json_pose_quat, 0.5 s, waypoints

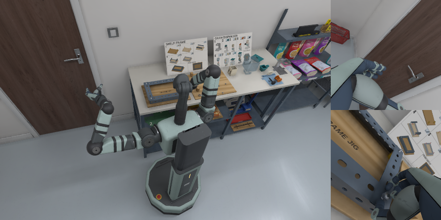R 424 -291 882, -1 1 -100, 95 -32 -2, 13, tips 14 21 90, 14 57 91, 5 37 62, -8 34 55. L 463 396 1181, 92 -38 -5, -34 -88 34, 81, tips 13 10 103, 18 -89 104, 3 -89 105, -11 -90 102. Base. Camera -537 438 2081, 55 -31 -77, -45 -89 4
{"right": {"position": [0.424, -0.291, 0.882], "rotation": [0.009, -0.813, -0.583, 0.001], "gripper": 0.013, "thumb": [0.014, 0.021, 0.090], "index": [0.014, 0.057, 0.091], "middle": [0.005, 0.037, 0.062], "ring": [-0.008, 0.034, 0.055]}, "left": {"position": [0.463, 0.396, 1.181], "rotation": [0.247, 0.723, -0.016, 0.645], "gripper": 0.081, "thumb": [0.013, 0.010, 0.103], "index": [0.018, -0.089, 0.104], "middle": [0.003, -0.089, 0.105], "ring": [-0.011, -0.090, 0.102]}, "base": [0.000, 0.000, 0.000]}

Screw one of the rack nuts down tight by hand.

{"right": {"position": [0.427, -0.289, 0.882], "rotation": [0.005, -0.410, -0.912, -0.001], "thumb": [0.014, 0.021, 0.091], "index": [0.014, 0.058, 0.091], "middle": [0.005, 0.036, 0.063]}, "left": {"rotation": [0.246, 0.723, -0.017, 0.645]}}
